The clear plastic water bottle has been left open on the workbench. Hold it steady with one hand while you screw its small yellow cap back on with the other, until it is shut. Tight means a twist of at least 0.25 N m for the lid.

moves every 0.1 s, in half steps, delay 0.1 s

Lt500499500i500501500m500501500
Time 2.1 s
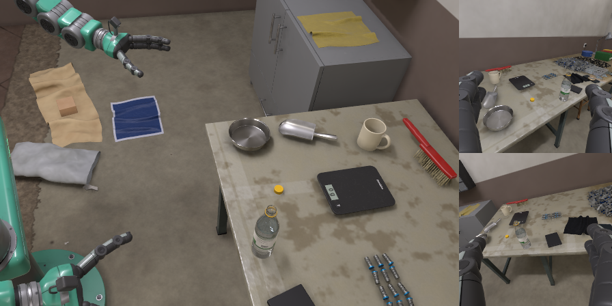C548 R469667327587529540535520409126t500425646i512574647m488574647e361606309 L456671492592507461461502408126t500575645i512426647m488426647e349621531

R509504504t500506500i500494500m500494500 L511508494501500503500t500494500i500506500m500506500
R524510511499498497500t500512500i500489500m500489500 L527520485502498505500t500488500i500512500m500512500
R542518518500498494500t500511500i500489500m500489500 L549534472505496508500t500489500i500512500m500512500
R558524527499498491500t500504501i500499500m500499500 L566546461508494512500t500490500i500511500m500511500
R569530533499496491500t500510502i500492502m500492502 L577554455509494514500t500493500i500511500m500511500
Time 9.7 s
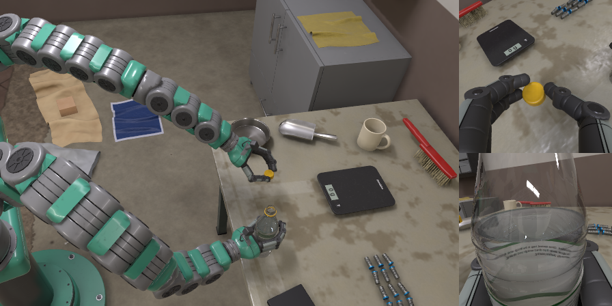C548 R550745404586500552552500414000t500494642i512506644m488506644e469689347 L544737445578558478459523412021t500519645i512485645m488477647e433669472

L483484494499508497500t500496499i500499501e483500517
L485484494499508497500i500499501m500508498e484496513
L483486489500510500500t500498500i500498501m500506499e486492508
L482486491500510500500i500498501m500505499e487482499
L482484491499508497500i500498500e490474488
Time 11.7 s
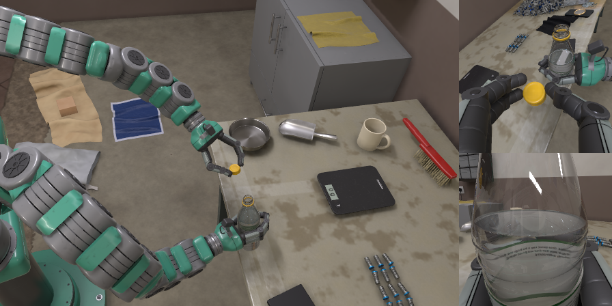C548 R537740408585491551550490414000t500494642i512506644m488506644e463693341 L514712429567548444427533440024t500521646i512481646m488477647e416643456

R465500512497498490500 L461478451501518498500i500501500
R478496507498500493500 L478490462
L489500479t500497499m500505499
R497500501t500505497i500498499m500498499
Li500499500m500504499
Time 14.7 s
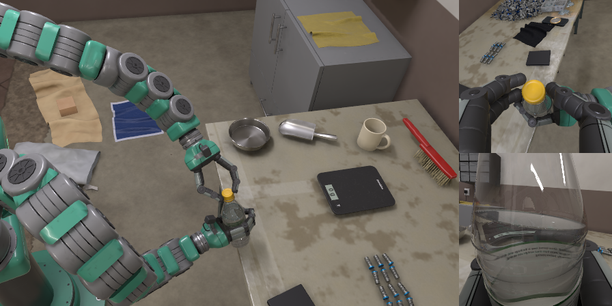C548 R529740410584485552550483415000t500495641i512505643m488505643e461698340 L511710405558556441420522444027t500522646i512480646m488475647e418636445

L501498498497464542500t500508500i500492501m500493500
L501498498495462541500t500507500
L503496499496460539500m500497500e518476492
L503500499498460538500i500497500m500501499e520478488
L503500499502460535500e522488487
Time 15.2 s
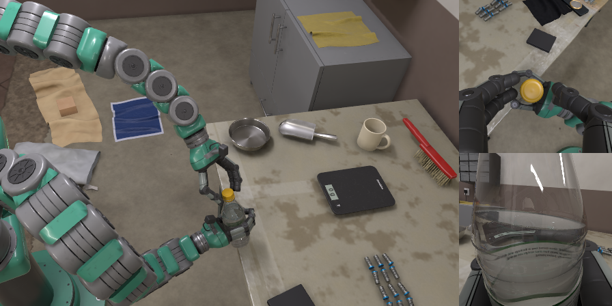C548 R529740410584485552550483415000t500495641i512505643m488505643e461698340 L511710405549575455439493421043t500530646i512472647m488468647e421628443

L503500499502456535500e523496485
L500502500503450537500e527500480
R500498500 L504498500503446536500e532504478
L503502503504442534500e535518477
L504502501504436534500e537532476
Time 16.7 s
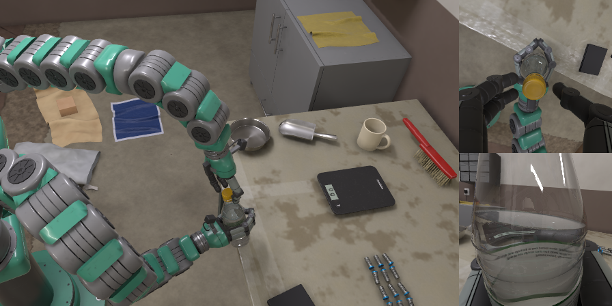C548 R529740410584485552550483415000t500495641i512505643m488505643e461698340 L512710406523597493558481421044t500531646i512470647m488470646e437636432

Lt500491500i500509500m500508500
Lt500487500i500512500m500511500
Lt500488500i500512500m500511500
Lt500494500i500505500m500504500
L500500500502504501500t500494498i500503499m500503499
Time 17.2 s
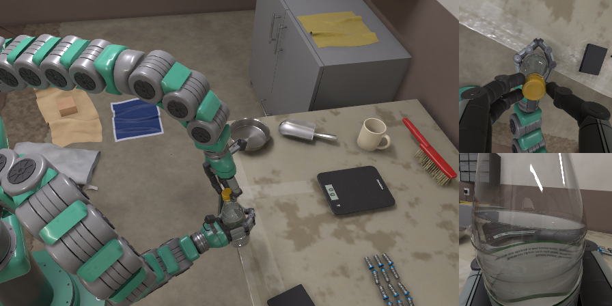C548 R529740410584485552550483415000t500495641i512505643m488505643e461698340 L512710406523597493558481421025t500521646i512480647m488478647e437636432

L501502498504522500500t500484493i500510496m500511496
L501502498510546497500t500476488i500518493m500518493
L500500500517576494500i500518493m500518493
L498500499524600494500t500476488i500520492m500520492
L499500497526610493500t500475488i500521491m500521492e505518510
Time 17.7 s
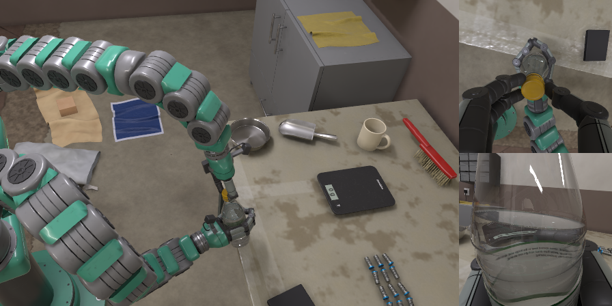C548 R529740410584485552550483415000t500495641i512505643m488505643e461698340 L512710406523597493530486406022t500518645i512480647m488479646e437637433

L499502497526612493500
L500500500524612492500
L500500500524612492500i500521492
L498500499526612495500
L496500499526612495500
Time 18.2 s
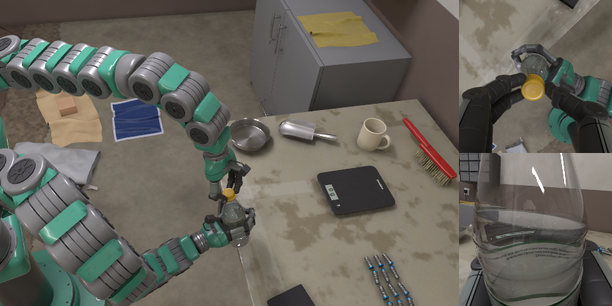C548 R529740410584485552550483415000t500495641i512505643m488505643e461698340 L512710405523597494437510423021t500518645i512481646m488479646e438644437

L497502501526612493500
R500500500 L499502502524612492500
L500500500526612495500
L497500501526612493500
L498500499526612493500
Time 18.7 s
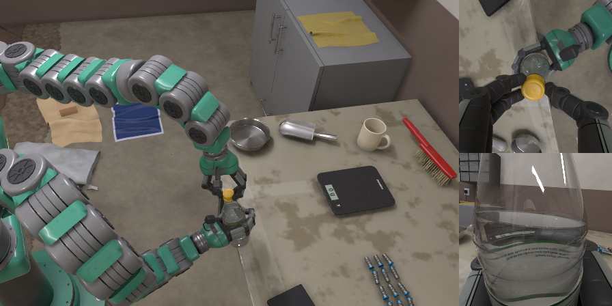C548 R529740410584485552550483415000t500495641i512505643m488505643e461698340 L511711405523597493404523515021t500518645i512481646m488479646e440653439

L499500504526612493500
L498500499526612493500
L499500502526612493500
L502500501526612493500
L501498503526614493500
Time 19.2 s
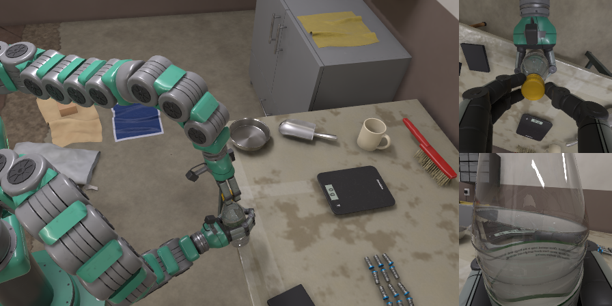C548 R529740410584485552550483415000t500495641i512505643m488505643e461698340 L511711406523597493464515592021t500518645i512481646m488479646e440653439

L499498502526612493500
L500500500526610493500
L502500501524600494500
L502498501521588495500
L502498501517572494500e494476498
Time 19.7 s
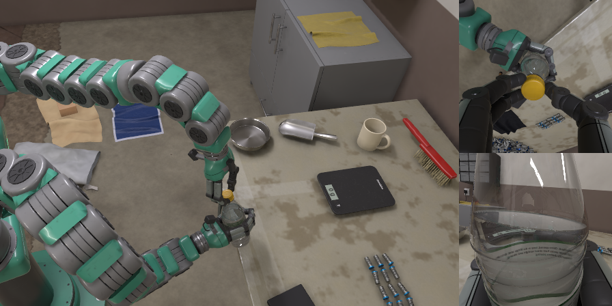C548 R529740410584485552550483415000t500495641i512505643m488505643e461698340 L511711406522597493557492582021t500518645i512481646m488479646e441653439

L500498500515560495500e489458496
L499498502512550496500e491460496
L500500500510542497500e496484499
L500498500505528498500
L500498500503518497500
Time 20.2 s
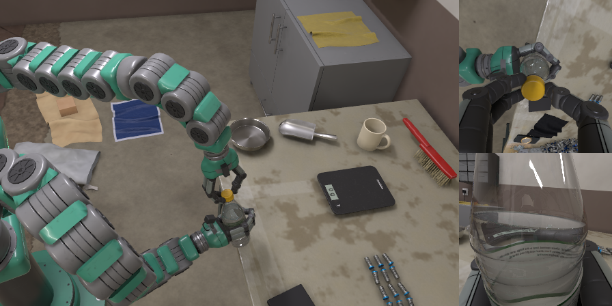C548 R529740410585485551549483414000t500495641i512505643m488505643e460698340 L512711406522597494589482541021t500518645i512481646m488480646e439647438

R502500501499496502500 L500498500503512499500
L501498498503510499500
L500498500503510499500
L498498499503510499500
hold
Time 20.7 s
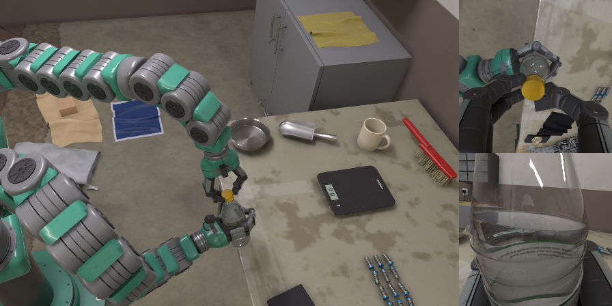C548 R529740410585485551549483414000t500496641i512505643m488505643e460698340 L512711406523597493593480532021t500518645i512481646m488480646e440648439

R500498500 L500498500
L500498500502504501500
hold
R500500500t500506498m500494498
Lt500482492i500516494m500515495
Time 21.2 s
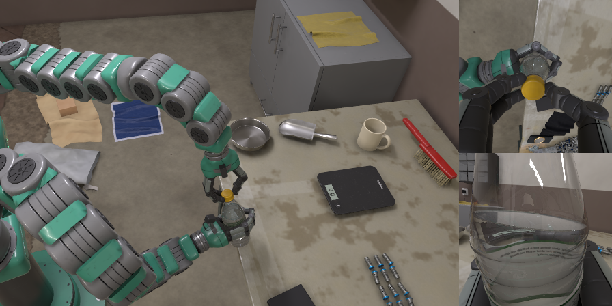C548 R529740410585485551549483414000t500496641i512505643m488505643e460698340 L512711406522597494593481530021t500518645i512480646m488480646e440649438

Lt500494498i500506499m500505499
Lt500501500i500499500m500499500
Lt500501500i500499500
Lt500501500i500498500m500498500
Lt500501500i500498500m500498500
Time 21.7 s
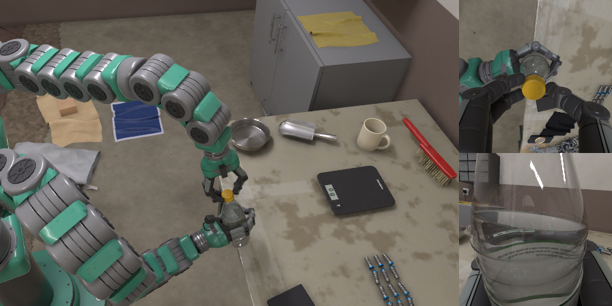C548 R529740410584485552549483415000t500495641i512505643m488504643e461698340 L512711406522597494594480529025t500521646i512479647m488478647e440649438

Lt500506500i500495500m500494500
Lt500513499i500490499m500487499
Li500491500m500489500
Lt500507500i500493500m500494500
Lm500499500
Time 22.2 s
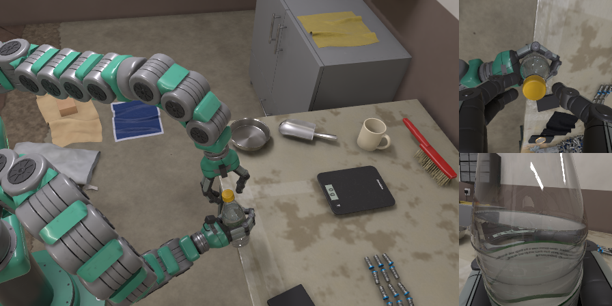C548 R529740410584485552550483415000t500495641i512505643m488504643e461698340 L512711406522597494594480529046t500532645i512470647m488468646e440649439

hold
L499496502
Rt500507496m500495498 L495480502e490466498
L489462506500498500500e480436497
L487450523497488501500e474424505
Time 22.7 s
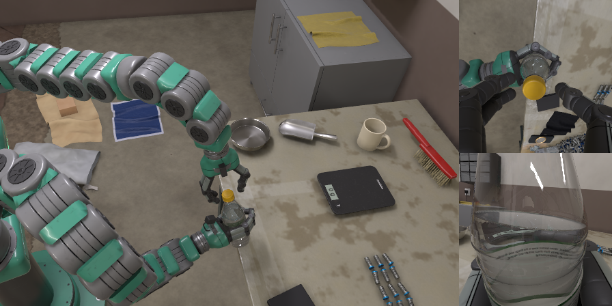C548 R529740410584485552550483415000t500495641i512505643m488505643e461698340 L511710406522597494594480529050t500534646i512467647m488467646e439646439

R504498500 L490458543493476502500e477434521
R519498495502500507500 L492468559493468502500
R541500488503500514500 L494486573492466503500
R564500479505500521500 L497488576493466502500
R578500476505502526500 L498492577493466502500
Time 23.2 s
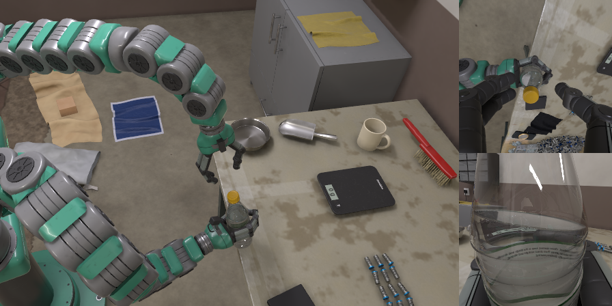C548 R533740409584488553551487415000t500495641i512505643m488504643e462696341 L509700418523597493586483548050t500534646i512467647m488467646e433630443

R575508477505502526500 L497492569492468503500
R562516479505502521500 L499492564493472502500
R537522486503502514500 L498496549495478502500
R518520492 L498498533497484501500
R504514500 L501496515
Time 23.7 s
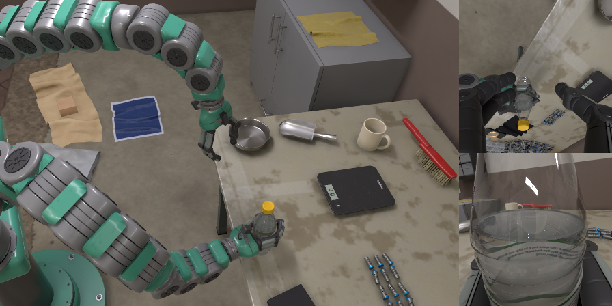C548 R550743404585499552552500415000t500495641i512505643m488504643e468689346 L508699435523597493570489570050t500534646i512467647m488467646e431623452

L500498506
R500500500499500502500
hold
hold
R500504500500500500500t500505498i500496499m500497499
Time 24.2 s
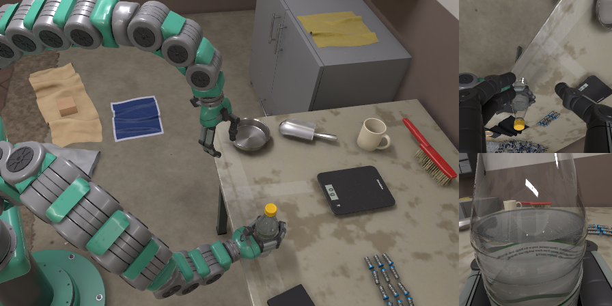C548 R550745404585500552552500415000t500495641i512505643m488504643e469689347 L508698437523597493568489573050t500534646i512467647m488467646e430622453

R500506500t500502500i500499500m500499500
Rt500499500i500501500m500501500
R498504499t500499500i500501500m500501500
R496504499t500499500i500502500m500501500
R494504498t500499500i500502500m500502500
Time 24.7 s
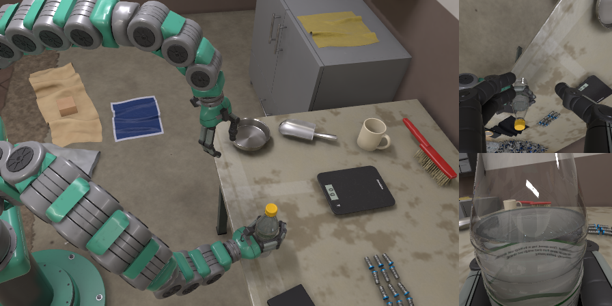C548 R551745404585501552552500415000t500493641i512507643m488507643e469689347 L508698437523597493568489572050t500534646i512467647m488467646e430622453

R491504496t500494500i500507500m500507500
R490504494t500483502i500516502m500517502
R486502492t500473502i500525502m500526502
R483500489t500471502i500523502m500524502
R477500487t500478501i500520501m500520501
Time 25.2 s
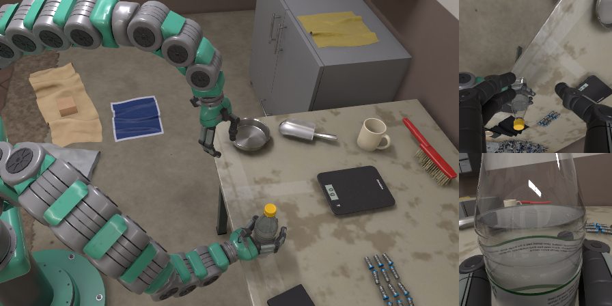C548 R548746403585500552552500415029t500477644i512522645m488522645e467690344 L508698437523597493568489572050t500534646i512467647m488467646e430622453

R472500483t500483501i500518501m500517501e487502467
R463500475t500485501i500518501m500517501e481504454
R452498469t500484501i500518500m500518500e469506441
R440488462t500488500i500513499m500514499e452502424
R431474456e439496412
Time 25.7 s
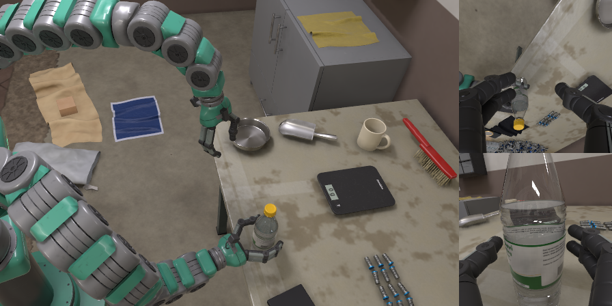C548 R539745397586500552552500414089t500446646i512552647m488552647e462691334 L508698437523597493568489573050t500534646i512467647m488467646e430622453

R427462457i500504500m500503500e431490407
R427454457e424486409
R432448459e425482417
R442450463e431480429
R454460474e449482448
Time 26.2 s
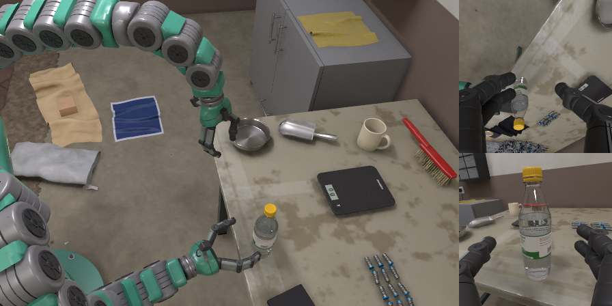C548 R521736386586500551551500414104t500439645i512560647m488560647e443689312 L508698437523597493568489572050t500534646i512467647m488467646e430622453

R469472480
R484486492
hold
hold
R500500500
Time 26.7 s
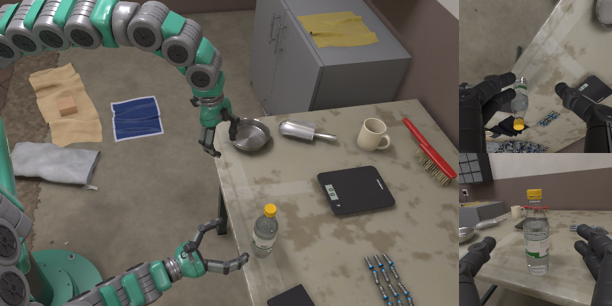C548 R514729382586500552552500414104t500439645i512560647m488560647e434686304 L508698437523597493568489573050t500534646i512467647m488467646e430622453

hold
hold
hold
R500500500
hold
